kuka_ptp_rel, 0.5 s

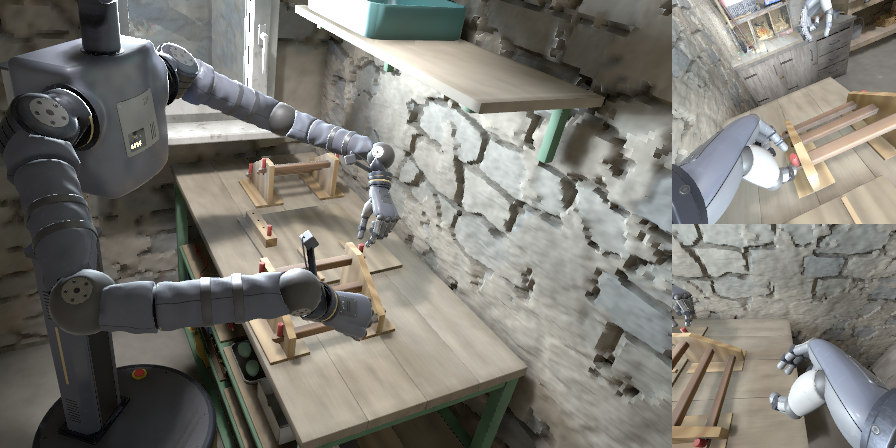R joints 53 41 -52 77 88 -53 10, 631 -158 234, -18 52 -84, 94 34 0, 36, tips 15 21 124, 24 73 125, 7 72 125, -10 40 66, -21 39 60. L joints 54 40 -54 65 98 -67 -34, 603 224 182, -24 -23 -94, -66 76 -1, 13, tips 15 -27 125, 15 -66 125, 6 -43 74, -10 -40 66, -21 -39 60. Torso joints 819. Base. Camera 731 -940 907, -15 85 -51, 96 24 12

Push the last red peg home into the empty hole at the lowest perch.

R: PTP_REL {A1 0.00, A2 -0.06, A3 0.04, A4 -0.25, A5 0.14, A6 -0.03, A7 -0.24}
R: GRIP(36.8)
L: PTP_REL {A1 -6.84, A2 9.36, A3 2.26, A4 12.75, A5 2.18, A6 -0.89, A7 -3.78}
L: GRIP(12.8)
